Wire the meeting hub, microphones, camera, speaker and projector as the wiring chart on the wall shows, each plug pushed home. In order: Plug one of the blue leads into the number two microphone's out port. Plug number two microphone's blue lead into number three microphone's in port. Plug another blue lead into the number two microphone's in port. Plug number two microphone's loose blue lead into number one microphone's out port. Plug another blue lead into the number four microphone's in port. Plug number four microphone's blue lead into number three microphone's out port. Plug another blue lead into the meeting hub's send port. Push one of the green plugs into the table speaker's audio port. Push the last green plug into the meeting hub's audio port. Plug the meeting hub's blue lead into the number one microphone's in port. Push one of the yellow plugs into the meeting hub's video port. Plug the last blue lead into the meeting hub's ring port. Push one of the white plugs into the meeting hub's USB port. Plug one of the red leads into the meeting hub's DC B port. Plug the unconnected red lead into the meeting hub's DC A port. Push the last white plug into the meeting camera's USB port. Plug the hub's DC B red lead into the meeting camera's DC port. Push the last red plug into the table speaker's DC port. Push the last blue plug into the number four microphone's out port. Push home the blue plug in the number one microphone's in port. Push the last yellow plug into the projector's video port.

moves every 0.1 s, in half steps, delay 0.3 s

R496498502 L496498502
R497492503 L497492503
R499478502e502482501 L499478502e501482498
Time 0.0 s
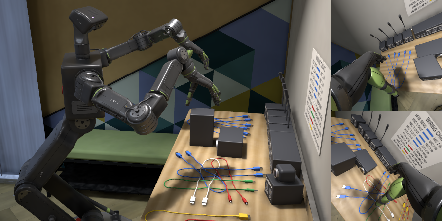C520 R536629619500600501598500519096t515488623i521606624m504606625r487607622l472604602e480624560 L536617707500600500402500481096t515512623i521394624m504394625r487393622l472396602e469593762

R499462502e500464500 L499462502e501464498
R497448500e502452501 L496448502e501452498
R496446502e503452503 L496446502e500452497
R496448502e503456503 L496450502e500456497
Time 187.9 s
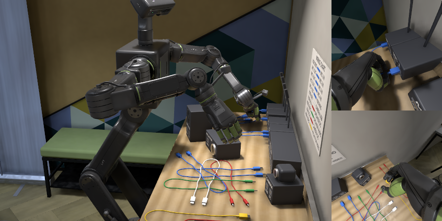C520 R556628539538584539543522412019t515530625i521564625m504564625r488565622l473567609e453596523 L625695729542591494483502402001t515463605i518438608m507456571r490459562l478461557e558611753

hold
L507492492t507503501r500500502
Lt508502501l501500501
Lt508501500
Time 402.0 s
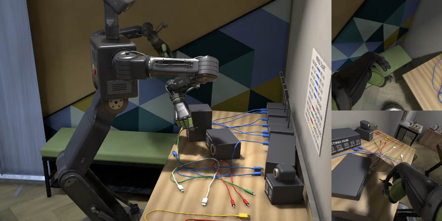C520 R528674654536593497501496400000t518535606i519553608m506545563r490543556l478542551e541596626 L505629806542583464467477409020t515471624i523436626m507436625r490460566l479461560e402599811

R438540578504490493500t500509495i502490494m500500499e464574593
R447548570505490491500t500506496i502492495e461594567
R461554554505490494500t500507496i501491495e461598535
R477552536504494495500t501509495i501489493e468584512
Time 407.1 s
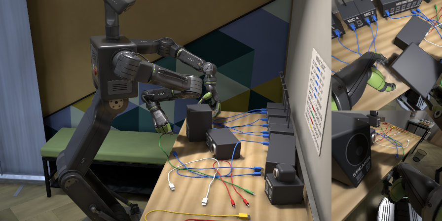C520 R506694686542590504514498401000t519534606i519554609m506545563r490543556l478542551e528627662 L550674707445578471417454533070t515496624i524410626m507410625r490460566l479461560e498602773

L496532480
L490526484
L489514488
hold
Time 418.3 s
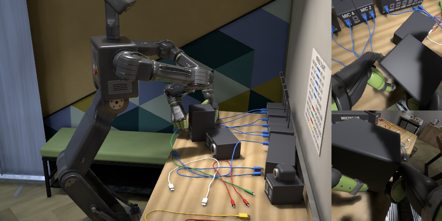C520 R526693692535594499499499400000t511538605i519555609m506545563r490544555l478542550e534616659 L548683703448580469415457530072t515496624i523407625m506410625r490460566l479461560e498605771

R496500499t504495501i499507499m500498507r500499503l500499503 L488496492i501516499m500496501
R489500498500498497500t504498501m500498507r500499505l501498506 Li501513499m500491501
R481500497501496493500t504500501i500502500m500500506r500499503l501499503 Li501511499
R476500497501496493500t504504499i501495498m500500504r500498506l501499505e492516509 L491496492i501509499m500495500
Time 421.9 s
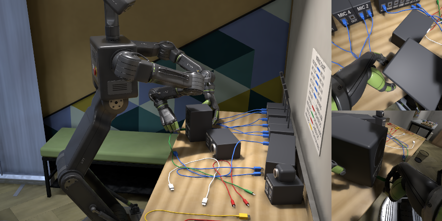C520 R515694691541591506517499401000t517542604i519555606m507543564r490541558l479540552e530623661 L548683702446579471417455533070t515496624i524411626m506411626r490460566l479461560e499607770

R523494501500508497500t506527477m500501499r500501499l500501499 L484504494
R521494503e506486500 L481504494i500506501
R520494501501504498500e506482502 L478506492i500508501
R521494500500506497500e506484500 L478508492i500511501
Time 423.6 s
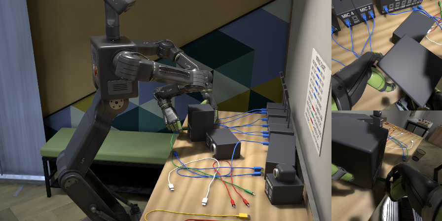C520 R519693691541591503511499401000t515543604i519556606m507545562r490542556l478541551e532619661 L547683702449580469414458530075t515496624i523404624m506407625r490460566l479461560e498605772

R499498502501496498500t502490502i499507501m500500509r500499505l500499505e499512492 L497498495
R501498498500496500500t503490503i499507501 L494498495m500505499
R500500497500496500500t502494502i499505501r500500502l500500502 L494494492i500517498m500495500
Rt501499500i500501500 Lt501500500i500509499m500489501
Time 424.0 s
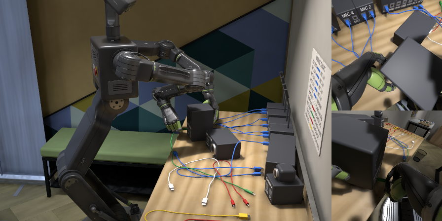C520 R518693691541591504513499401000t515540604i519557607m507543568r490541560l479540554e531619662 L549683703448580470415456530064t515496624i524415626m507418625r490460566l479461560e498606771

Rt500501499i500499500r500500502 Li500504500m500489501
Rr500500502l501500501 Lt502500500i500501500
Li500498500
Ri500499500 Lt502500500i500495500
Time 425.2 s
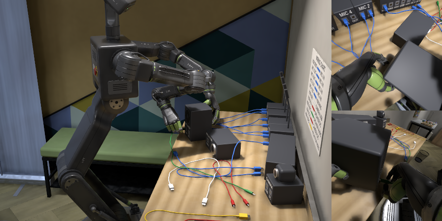C520 R519693692542591505515499401006t518532606i518562608m507544574r490541566l479539559e531620660 L549682703445578469417455533068t514495624i524413626m507411626r490460566l479461560e498607770

Lt503500500
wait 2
R492500493500494500500t500498500i500502500 L491504498
R485502490500488500500 L492508506501500498500t502499500
R482504490500486500500 L492508509
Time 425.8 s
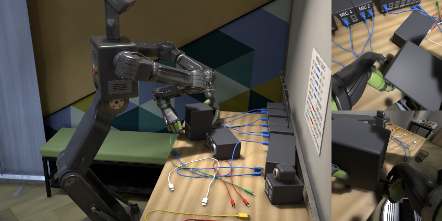C520 R519693691542591505515499401006t518532606i518562608m507544574r490541566l479539559e532620660 L549682703445578469417455533070t515496625i524411626m507411626r490460566l479461560e498607770

R484504491500488500500 L491508508501500498500
R490502494500492500500 L488506505t500500499
L489504501t499500500
L493502499t498500500
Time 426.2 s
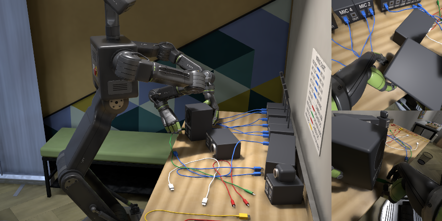C520 R516694690541591509523499403009t518530606i518564608m507544574r490541566l479539559e531621661 L548684705445577469417455533069t517496625i524411626m507411626r490460566l479461560e498609772

hold
Lt499500500
hold
hold
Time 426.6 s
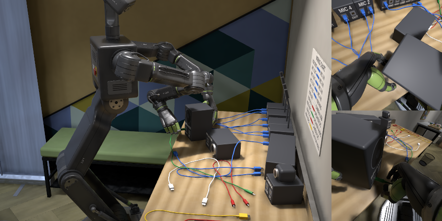C520 R516695690541591509525499403009t518530606i518564608m507544574r490541566l479539559e531621661 L546685705445578469417455533070t516495624i524410626m507411626r490460566l479461560e497609773

hold
Li500501500
hold
R497498500
Li500502500
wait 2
R500496503500496500500t500505500i501495500
R500496506500494500500e500508494
Ri500495500
R497498500500498500500i500495500
Ri500495500
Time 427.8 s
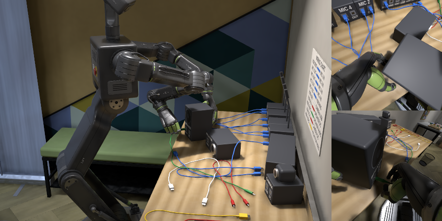C520 R516694690541591510526499404007t518531606i518563608m507544574r490541566l479539559e531621661 L546685706445578469417455533070t515495624i524411625m507411626r490460566l479461560e497609773

Rt500497500i501495500
R498498499t499498500i500499499
Rt500504498i501495497m500500499r500500499l500500499
Rt501513494i502489492m500500497r500500497l500500498
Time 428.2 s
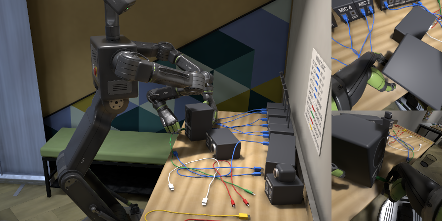C520 R516694691540591511528499404000t518535606i518556608m507544574r490541566l479539559e531622660 L546685706445578469417455533070t515495624i524411625m507411626r490460566l479461560e497609773

Rt503520489i504483488l500500497
Ri503484489m500500497r500500497
Rm500500497r500500497l501501498
Rt502517490i503483489m500500497r500500497l501501498
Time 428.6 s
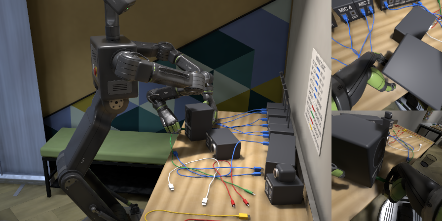C520 R516694691540591511529499404000t518536605i520553607m507544573r490541565l479539558e531622660 L546685706445578469417455533070t515495624i524411625m507411626r490460566l479461560e497609773

Rm500500497r500500497l501501498
Ri504482488m500500497r500500497l500500498
R500498500t503522485i505478483m500500497l500500498
R504498501500502500500t504527480i506475478m500500497r500501497l500500498 L496498499
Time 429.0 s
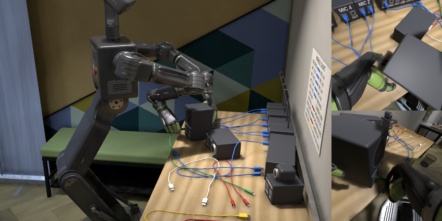C520 R516694691541591511528499404000t518539604i519553606m507544569r490541561l479540555e531622660 L546685706445578469417455533070t515495624i524411625m507411626r490460566l479461560e497609773

R507496501500504500500t504526481i506475477m500500497l500501498 L494498498i500502500
R509494502i506476478m500501498 L490498496e500494500
R511494502501504498500t505528476i507474474m500501498r499501499 L488500495e499494502
R511494502t506528475i507473473l500501499 L488500495i500504500e499498502
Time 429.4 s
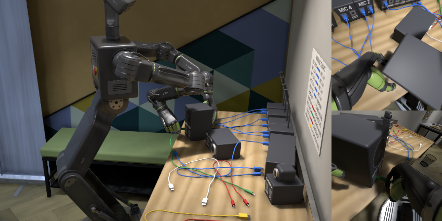C520 R516695691540591511528499404000t518541604i520550606m507544565r490541558l479540553e531622660 L546685705445578469417455533070t515495624i524410625m507411626r490460566l479461560e497609773

R513494501498504499500r499501499e505486504 L487502494
R514492502498504499500r500501499e506482505 L485502493i501507501
R514492502 L484504491i501508501
R514492502501504498500 L482504490i501510501
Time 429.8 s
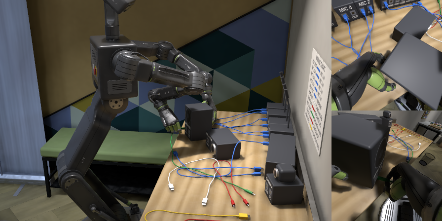C520 R517694691540591510526499403000t517543605i519551607m507545563r490542556l478541551e531622660 L545685705446578469417455532071t515495624i523407625m507411626r490460566l479461560e497608774

R513492501i508472472 L481504491i501511501
R511492499500504500500 L479504490i501512501m499501500
R513492501 L478504489i501513501
R516492500 L477506490i501515501
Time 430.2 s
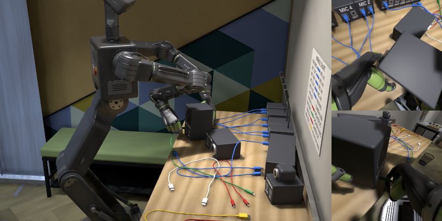C520 R518694692541591509524499403000t517543605i519551608m507546562r490543556l478542551e531620661 L544685705447579468416456532073t515495624i523406624m507410626r490460566l479461560e496607775

R517492502501504498500 L477506490i501516501
Li501518502
R518494500 Li501520502
Rt508528474 Li501521501m500504499
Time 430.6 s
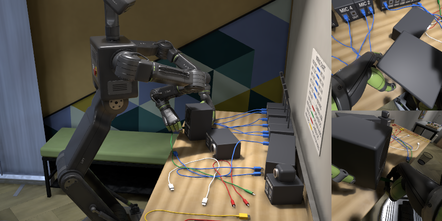C520 R518694692541591508522499403000t517543605i519551608m507546561r490543556l478542551e532620661 L544685705448579468415457531074t515495624i523404624m506409625r490460566l479461560e496607775

Rt508528474 Li501523501
Li500524501m500505500
Ri508472471 Li500525500
Li499525500m501504500
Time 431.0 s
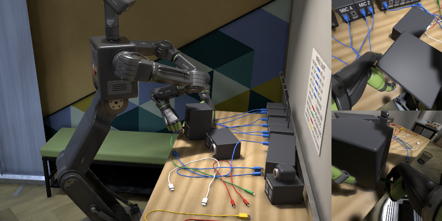C520 R519694692541591508521499402000t515543606i519550608m507546560r490543556l478542551e532620661 L543685704448579468415457531074t515495624i524404625m506409625r490460566l479461560e496607775

Rt511529474 Li499525500
Ri507476473 Li499525500
Rt512522481i505483481 L478504492i500524499m500501500
Lm500499500
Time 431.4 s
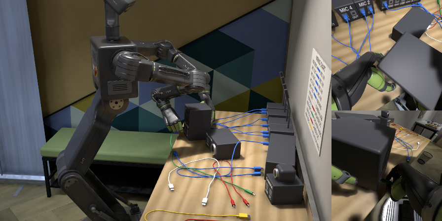C520 R519694692541591508521499402000t511545604i520546607m507546560r490543555l478542551e532620661 L543685704448579468415457531071t515495624i524407625m506412625r490460566l479461560e496607775

Lm500498501
Lm500497501
Lm500498500
hold
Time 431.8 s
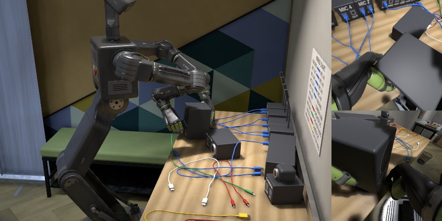C520 R519694692541591508521499402000t511550602i521540603m507546560r490543555l478542551e532620661 L543685704448579468416457531068t515495624i524411625m507413625r490460566l479461560e496607775

hold
R508496499500500497500 L488500492
R506500500500498497500 L492498493i499520499
R503502500500498500500 L495498493t499500500
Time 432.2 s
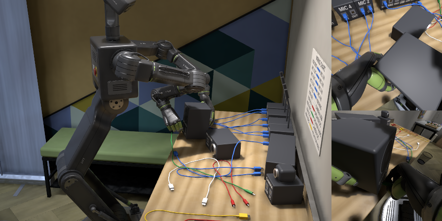C520 R519694692541591508521499402000t511550602i521539603m507546561r490543555l478542551e532620661 L543685705447579468416456531069t515496624i524412625m507411625r490460566l479461560e496607775

R503502500500498500500e501510490 L497496495
R501500498500498500500e499514489 L497496495i500515499
R501500498e501504493 L497496495i500512499
L495496496i500509499
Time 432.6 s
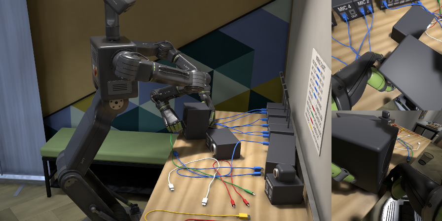C520 R519695692541591508523498403000t511550602i521539602m507546561r490543555l478542551e531620662 L544685705446578468416456532067t515496624i524417626m507411625r490460566l479461560e496607775

Lt501500500i500507499
Li500505499
Li500503499
Li500502500
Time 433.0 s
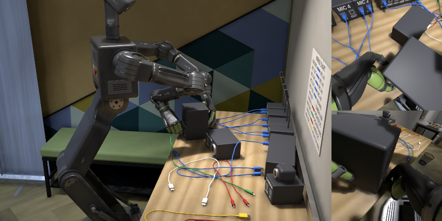C520 R518696692541591508524498403000t511550602i521539602m507546561r490543555l478542551e530623661 L544685705446578469417455532066t514496624i524420626m507411625r490460566l479461560e496607774

Rt510515488i503491489m500500502r500499502l500499501 Li500501500
Rt506499498i499507500m500498507r500499504l501499503 Lt501500500i501500500
Rt504484504i497521505m500496509r500498508l501497506 Li501499500
Rt504481505i497522505m499498507r500499506l501498505 Li501498500
Rt506479506i497519506m499500504r500499505l500499503 Li501498500
Rt507488502m500500503r500500504l500500502 Lt502500500i501497500
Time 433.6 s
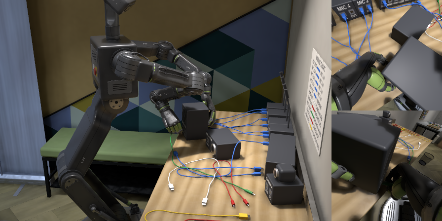C520 R518696693541591508524498403000t511549602i521541602m507546563r490542557l478541552e531623661 L544685705445578469417455533067t515496624i523417625m507411625r490460566l479461560e496607774

Rt505495501m500500502l500500502 Li501497500
Rt504499500m500500502r500500502 Li500497500
Rm500500502r500500502l500500502
Rt501502499r500500501
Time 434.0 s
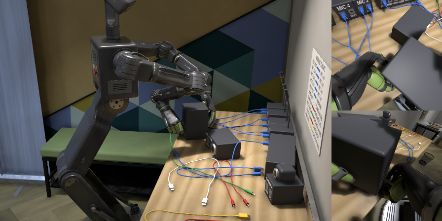C520 R519696693541591508524498403010t517528607i518563608m506544571r490540563l478539557e531622661 L544685705445577468417455533068t514496624i524414625m507411625r490460566l479461560e496608774

R495496496 Lt503501500
R493496496t500503499
R490494496
R488494495t499504498
R487494494
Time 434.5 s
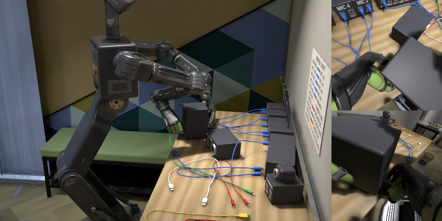C520 R519696693541591508524498403011t519527607i518563608m506543574r490540566l478539559e531622661 L544685705445577468417455533070t514496624i524411625m507411625r490460566l479461560e496608774

R487494494t499504498e499512492 Lt503499501
R491494495t499504498e501512490
R495494496
R497494497 Lt502497500
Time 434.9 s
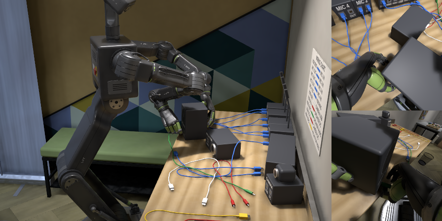C520 R517695692541591508524498403009t519529607i518563608m506543574r490540566l478539559e530623661 L543685705445577469417455533071t515497624i524411625m507411625r490460566l479461560e496608774

Rt501504497 Lt502496500
hold
hold
Rl501500500 Lt501496500
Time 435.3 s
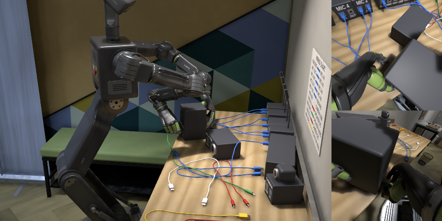C520 R516695692541591508524498403008t516530607i518563608m506543574r490540566l478539559e530625660 L543685705445578469417455533072t516498625i524411625m507411625r490460566l479461560e496608774

Rt503503498
R496496502 Lt501496500
R489496506502504501500e495508503
R485498511502506501500t504502499e492512506
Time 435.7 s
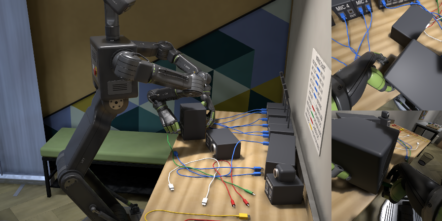C520 R515695692541591508524498403007t516531606i518563608m506543574r490540566l478539560e530625660 L543685705445578469417455533071t516497624i524411625m507411625r490460566l479461560e496608774

R485498511502506501500t503502499e491508511 Lt502496500
R482496511501506498500e493502515
R482494508501506498500e493500515
R482492506e495494515
